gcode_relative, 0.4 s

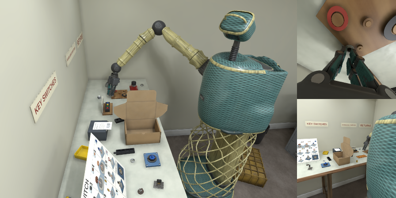R 823 -454 37, 25 16 -96, -56 83 0, 13. Base. Camera 806 1048 850, -18 -85 -50, -98 18 5

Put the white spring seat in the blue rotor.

G91 G1 X0.0 Y0.0 Z0.0 A0.0 B0.0 C0.0 S13.4
